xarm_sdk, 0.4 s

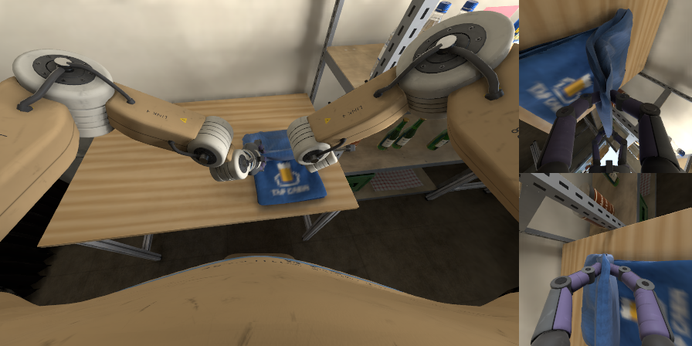R 491 -225 175, 65 -38 -66, -74 -10 -67, 2, tips 0 -11 144, 0 7 144. L 459 -13 177, 66 -33 -68, 74 10 67, 2, tips 0 11 144, 0 -8 144. Base. Head 0 57. Camera 88 0 646, 54 0 -84, 0 -100 0
right.set_servo_cartesian([491.1, -224.6, 174.9, -134.5, -20.0, -101.7])
right.set_gripper_position(11)
right.move_thumb(0.0, -11.0, 143.8)
right.move_index(0.0, 7.2, 143.8)
left.set_servo_cartesian([458.6, -13.3, 176.7, 135.3, 18.2, 80.6])
left.set_gripper_position(15)
left.move_thumb(0.0, 10.8, 143.8)
left.move_index(0.0, -8.0, 143.9)
base.move(0.0, 0.0, 0.0)
head.move(0.0, 57.3)

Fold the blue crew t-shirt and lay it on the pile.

right.set_servo_cartesian([484.8, -224.9, 167.9, -135.1, -20.1, -101.4])
right.set_gripper_position(0)
right.move_thumb(0.0, 8.6, 133.6)
right.move_index(0.0, -21.8, 125.7)
left.set_servo_cartesian([451.0, -13.5, 170.1, 135.3, 18.2, 80.6])
left.set_gripper_position(0)
left.move_thumb(0.0, -9.5, 132.8)
left.move_index(0.0, 21.1, 126.5)
